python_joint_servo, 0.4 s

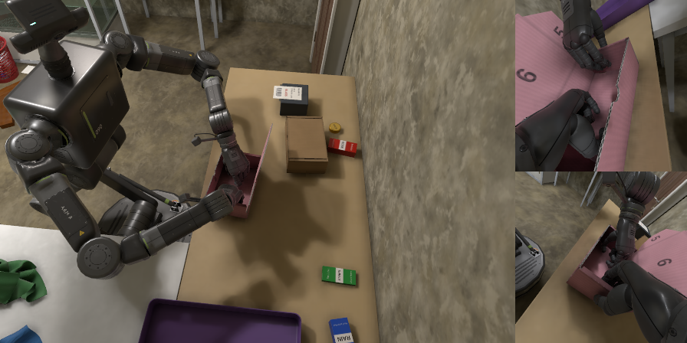R joints 70 36 -73 86 99 -66 -52, 482 -85 45, 0 0 -100, -6 100 0, 4, tips 15 39 123, 21 57 125, 4 57 124, -12 58 120, -28 57 109. L joints 57 37 -72 106 50 -56 20, 466 54 5, 1 -2 -100, -68 73 -2, 18, tips 17 -24 106, 17 -70 108, 6 -44 74, -10 -40 66, -21 -39 60. Torso joints 269. Base. Camera 715 -625 1053, -14 57 -81, 97 25 1
right.servo_j([1.214, 0.624, -1.271, 1.509, 1.722, -1.158, -0.903])
right.gripper.move(0.004)
right.move_thumb(0.015, 0.039, 0.123)
right.move_index(0.021, 0.057, 0.125)
right.move_middle(0.004, 0.057, 0.124)
right.move_ring(-0.012, 0.058, 0.120)
right.move_little(-0.028, 0.057, 0.109)
left.servo_j([1.003, 0.651, -1.250, 1.851, 0.871, -0.981, 0.350])
left.gripper.move(0.018)
left.move_thumb(0.017, -0.024, 0.106)
left.move_index(0.017, -0.070, 0.108)
left.move_middle(0.006, -0.044, 0.074)
left.move_ring(-0.010, -0.040, 0.066)
left.move_little(-0.021, -0.039, 0.060)
torso.move(0.269)
base.move(0.000, 0.000, 0.000)

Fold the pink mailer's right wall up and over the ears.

right.servo_j([1.192, 0.616, -1.275, 1.490, 1.712, -1.143, -0.923])
right.gripper.move(0.000)
right.move_thumb(0.018, 0.065, 0.111)
right.move_index(0.020, 0.043, 0.119)
right.move_middle(0.005, 0.051, 0.122)
right.move_little(-0.028, 0.055, 0.109)
left.servo_j([1.046, 0.649, -1.241, 1.870, 0.917, -1.061, 0.362])
left.move_thumb(0.016, -0.024, 0.106)
left.move_index(0.017, -0.070, 0.109)
left.move_ring(-0.010, -0.041, 0.066)
